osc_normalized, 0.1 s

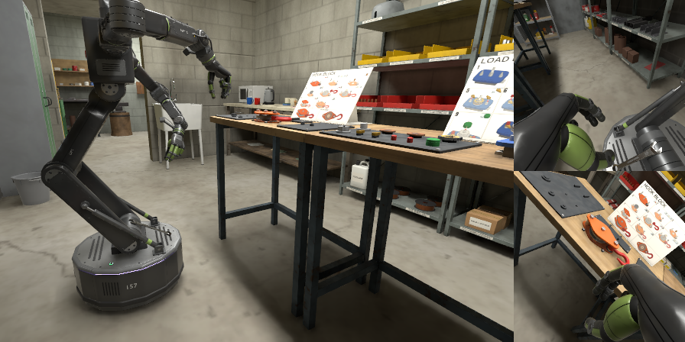R 415 -297 993, 0 0 -100, 92 40 0, 36, tips 15 21 124, 24 72 125, 6 72 125, -10 40 66, -21 39 60. L 221 19 676, -48 -6 -88, -11 99 -1, 45, tips 15 -17 124, 24 -77 125, 7 -77 125, -10 -40 66, -21 -39 60. Base. Camera 84 -1472 996, 38 89 -26, 92 -39 1

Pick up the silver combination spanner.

[0.000, 0.000, 0.000, 0.000, 0.000, 0.000, 0.25, 0.000, 0.000, 0.000, 0.000, 0.000, 0.000, 0.000, 0.000, 0.000, 0.000, 0.000, 0.000, 0.000, 0.000, 0.000, -0.114, -0.048, -0.027, -0.001, 0.009, -0.021, 0.07, 0.000, 0.000, 0.000, 0.000, 0.000, 0.000, 0.000, 0.000, 0.000, 0.000, 0.000, 0.000, 0.000, 0.000, 0.000, 0.000, 0.000, 0.000]
